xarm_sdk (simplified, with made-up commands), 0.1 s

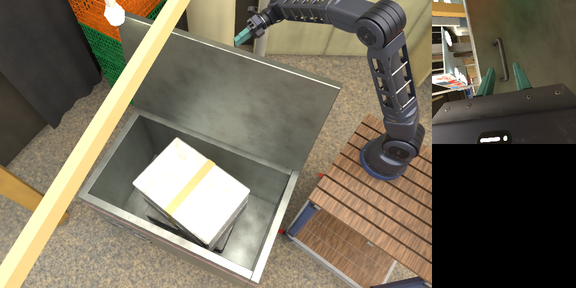R 916 13 1182, 32 88 -36, 10 -41 -91, 38. Camera 308 883 2269, 30 -35 -89, -78 -63 -2
arm.set_servo_cartesian([915.5, 12.6, 1182.0, -111.6, -12.7, -15.0])
arm.set_gripper_position(294)

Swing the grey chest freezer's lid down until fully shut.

arm.set_servo_cartesian([929.5, 49.2, 1165.6, -108.1, -10.2, -14.7])
